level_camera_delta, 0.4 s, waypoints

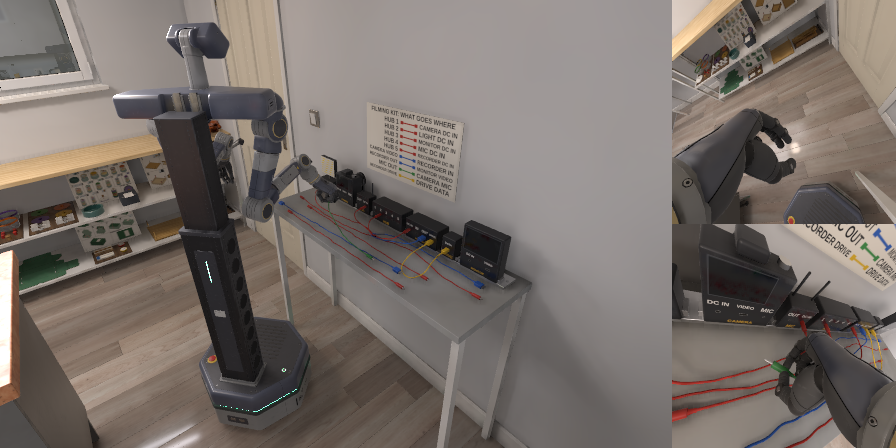R -72 767 1533, -4 100 7, 100 4 0, 0, tips 18 40 105, 18 60 107, 6 45 63, -10 43 56, -22 42 51. L -569 726 1759, 21 98 -8, 74 -21 -64, 23, tips 15 -28 124, 23 -66 125, 6 -66 125, -10 -40 66, -21 -39 60. Base. Camera 835, -2 49 87, 100 5 0

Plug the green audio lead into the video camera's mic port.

R498500505501569503500t504525479i507472478m500499500r500499500l500500500 L500500500t500500500m500500500r500500500l500500500 B500500500
